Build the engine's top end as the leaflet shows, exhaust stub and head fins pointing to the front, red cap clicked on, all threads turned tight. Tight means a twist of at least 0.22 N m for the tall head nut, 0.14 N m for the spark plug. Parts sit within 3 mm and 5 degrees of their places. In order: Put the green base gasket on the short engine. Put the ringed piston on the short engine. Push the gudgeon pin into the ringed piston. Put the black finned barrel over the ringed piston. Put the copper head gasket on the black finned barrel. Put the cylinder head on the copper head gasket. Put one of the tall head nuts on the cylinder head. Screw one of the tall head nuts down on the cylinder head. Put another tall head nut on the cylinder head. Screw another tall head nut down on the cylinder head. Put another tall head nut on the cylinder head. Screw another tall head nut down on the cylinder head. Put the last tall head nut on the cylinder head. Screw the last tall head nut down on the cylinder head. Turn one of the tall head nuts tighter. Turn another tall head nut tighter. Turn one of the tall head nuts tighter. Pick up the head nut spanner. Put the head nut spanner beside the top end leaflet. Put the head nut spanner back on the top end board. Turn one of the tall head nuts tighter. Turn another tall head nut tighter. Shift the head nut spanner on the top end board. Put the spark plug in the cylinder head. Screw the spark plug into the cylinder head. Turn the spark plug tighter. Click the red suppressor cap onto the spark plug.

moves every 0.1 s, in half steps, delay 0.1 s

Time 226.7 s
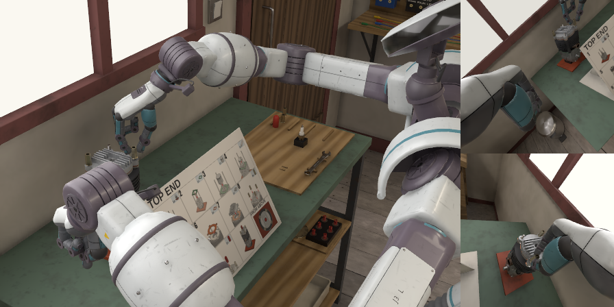C532 R444692578495600497403494475002t521543653i525574655m509556579e552670663 L437689463499600500567500426000t530445600i526439654m508445593e537677380

R501496496501500499500
R501492490503500497500
R502492483t500499500i499500500m500498514
R503498479t501503499i500497499m500498513
R503500484t501507498i500493498m500499507
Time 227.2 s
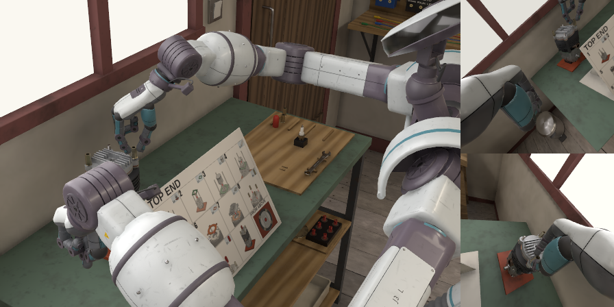C532 R445691576496600498403495474002t521542652i525574654m509556579e550669662 L437689463499600500567500426000t530445600i526439654m508445593e537677380

Rt501510498i501491497m500500496
Ri501493498m500500496
Rt499493502i499507502m500500505
Rt499492502m499502505
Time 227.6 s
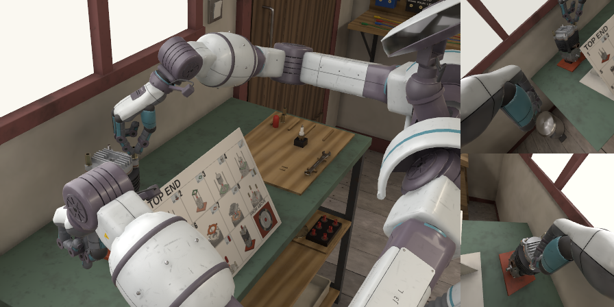C532 R445691574496600499403496474000t522549651i525567652m509554586e549669661 L437689463500600500567500426000t530445600i526439654m508445593e537677380

hold
R499502501m500500502
R499502501
hold
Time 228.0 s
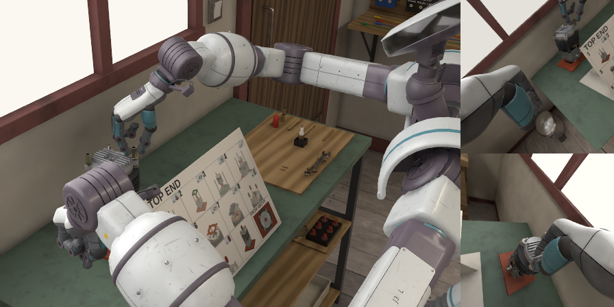C532 R445691574496600499403496474003t521542653i524575655m508555592e549669661 L437689463499600500567500426000t530445600i526439654m508445593e537677380

hold
R512498505
R521496513
R512498532
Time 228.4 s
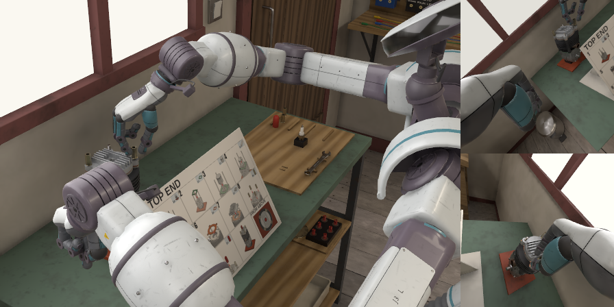C532 R446691575496600499403496474003t521541653i524575655m509554593e550669661 L437689463500600500567500426000t530445600i526439654m508445593e537677380

R494500543
R478500539
R471500520i500492498
R473500497
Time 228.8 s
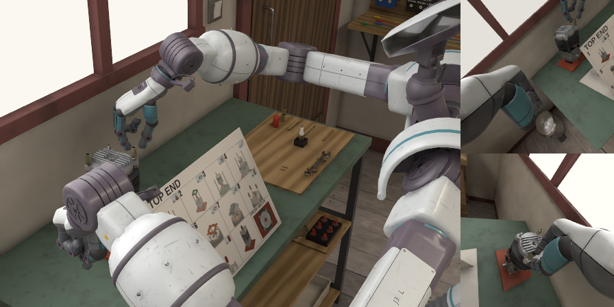C532 R445690581496600498403496474003t521541653i524576655m509554593e553670664 L437689463499600500567500426000t530445600i526439654m508445593e537677380

R479498478i500499500
R494498462e481492483
R507498456e485492487
R522500463t505503500
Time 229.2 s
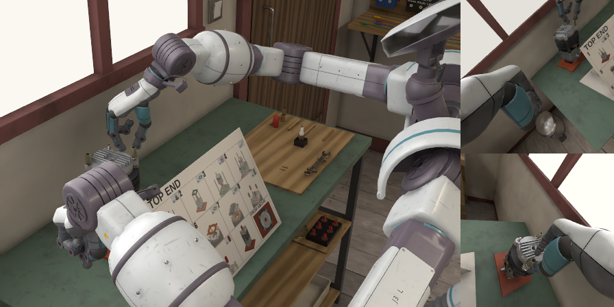C532 R441690577496600499403496475007t515537653i524574655m509554593e549669661 L437689463500600500567500426000t530445600i526439654m508445593e536677380

R530500479t510506500
R527502500t508508499
R521502519t502502500
R506502538t499500500
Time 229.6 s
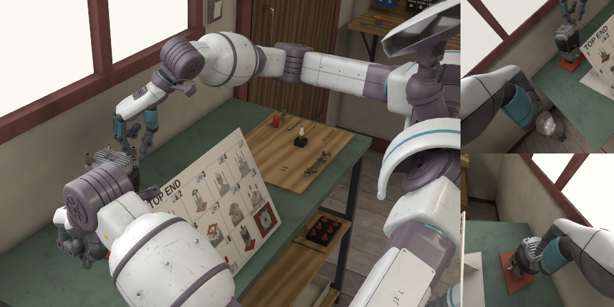C532 R447690574496600499403495474002t524542653i524575655m509554593e550669661 L437689462500600500567500426000t530445600i526439654m508445593e537678380

R493502547
R477502541t498499500
R470502524
R473500497i500496499
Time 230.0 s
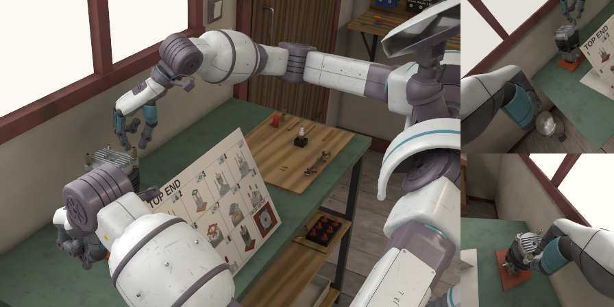C532 R444690581496600498403496474003t522541653i524576655m509554593e553670664 L437689463499600500567500426000t530445600i526439654m508445593e537677380

R480498480i500499500e481490483
R495498461
R509498454i500501500
R522500463
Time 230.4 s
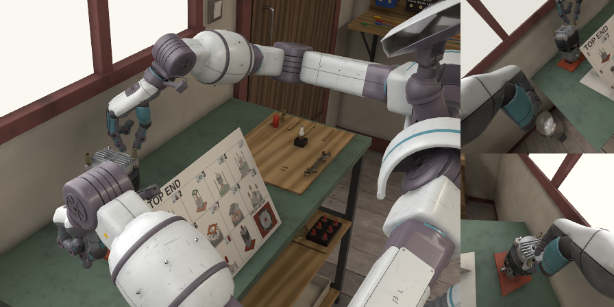C532 R442690577496600499403496475007t515537654i524574655m509554593e549668661 L437689463500600500567500426000t530445600i526439654m508445593e536677380

R529502480t509507499
R526502501t506507499
R521502519t502502499
R506502538t499500500
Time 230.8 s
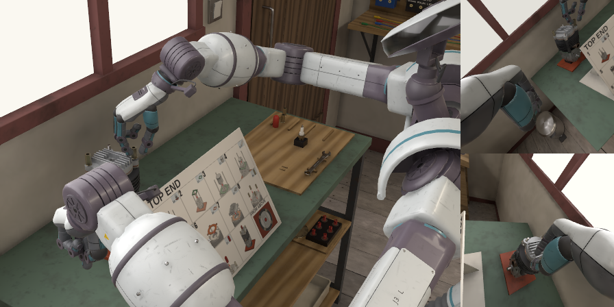C532 R447690574496600499403495474002t523542653i524575655m509554593e550669661 L437689462500600500567500426000t530445600i526439654m508445593e537678380

R493502547
R477502541i499498500
R470502524i499493499e493488496
R473500497i500495499e484492485
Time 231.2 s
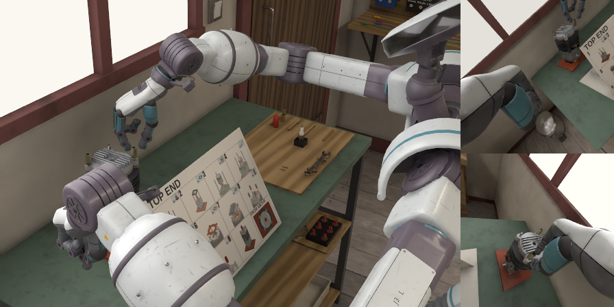C532 R444691581496600498403496474004t522541653i524577655m509554593e553670664 L437689463499600500567500426000t530445600i526439654m508445593e537677380

R479496478i500499500e479492481
R494498459e480498480
R509500454i500501500
R522500463
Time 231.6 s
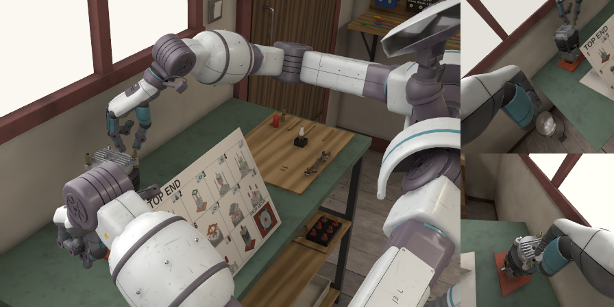C532 R442690577496600499403496475007t515537653i524575655m509554593e549668661 L437689463500600500567500426000t530445600i526439654m508445593e536678380

R527500479t509507500
R519500493t507507499
Rt502502500
Rt499500500
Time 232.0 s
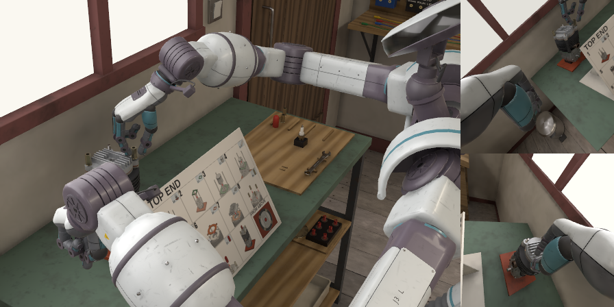C532 R446690573496600499403495474002t523542653i524575655m509554593e549669661 L437689462500600500567500426000t530445600i526439654m508445593e537677380

Rt498499500
hold
hold
R508500510
R512502519
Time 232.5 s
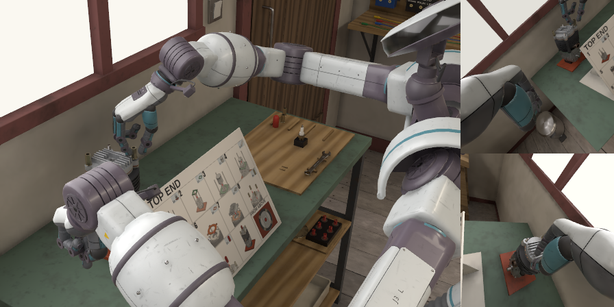C532 R446690573496600499403496474003t522542653i524575655m509554593e549669661 L437689463500600500567500426000t530445600i526439654m508445593e537677380

R505502537
R492502544
R478502539
R473502521i500493499
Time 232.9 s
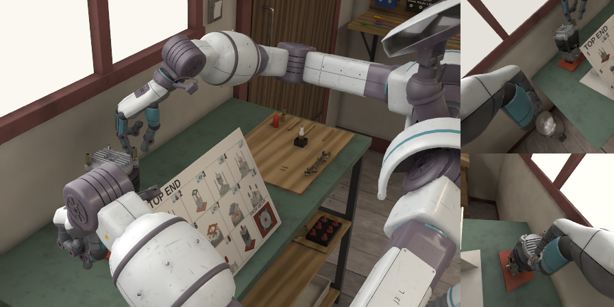C532 R446690578495600499404495474006t522541653i524581656m509554593e552670664 L437689462499600500567500426000t530445600i526439654m508445593e537677380

R473498497i500495499
R479496478i500499500e481490483
R494498459
R509500454i500501500
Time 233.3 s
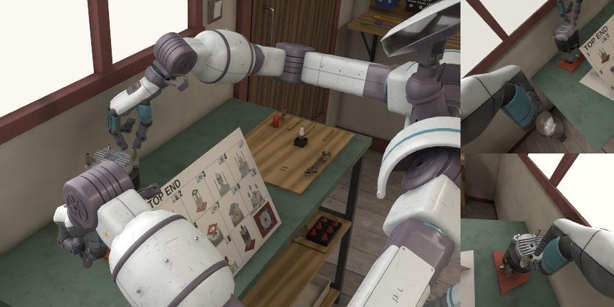C532 R441690580496600498403496474002t521541653i524574655m509554593e550669661 L437689463499600499567500426000t530445600i526439654m508445593e536677380

R524502465
R529502480t510507500
R526500501t507507499
R521502516t502502499
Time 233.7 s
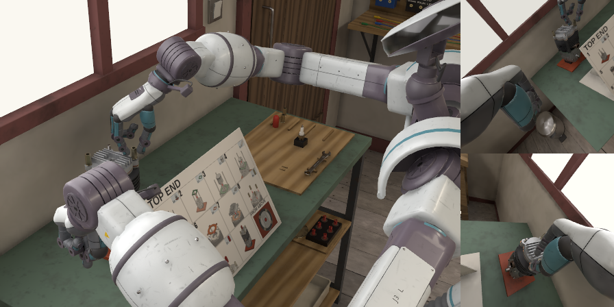C532 R444691574496600499403496474005t519538654i524574655m509554593e549669660 L437689463500600500567500426000t530445600i526439654m508445593e537677380

R506502538t499500500
R493502547
R477500541
R471502523e493490496
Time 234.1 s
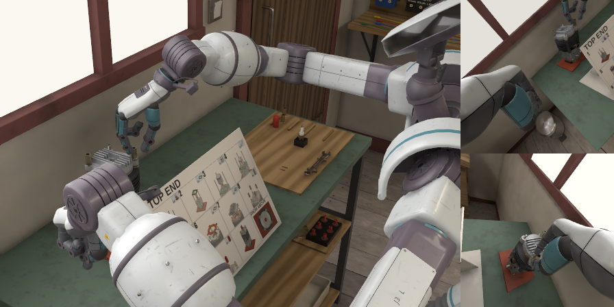C532 R446690578495600498404495474005t522542653i524581656m509554593e552670663 L437689462499600500567500426000t530445600i526439654m508445593e537677380

R473500497i500496499
R480498480i500499500
R495496461
R509498454
